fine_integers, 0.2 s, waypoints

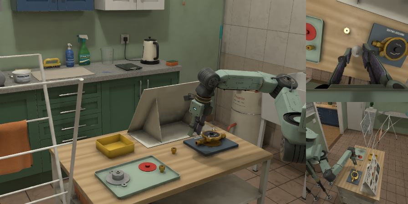R 645 -48 117, 22 -5 -97, -17 -99 1, 30. Base. Camera 95 1178 681, 50 -81 -31, -85 -53 3
64496,-4818,11725,30809,-2556,3521,3047,0,0,0

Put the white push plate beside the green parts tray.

65715,1328,11125,31191,-426,3544,2657,5,-3,0
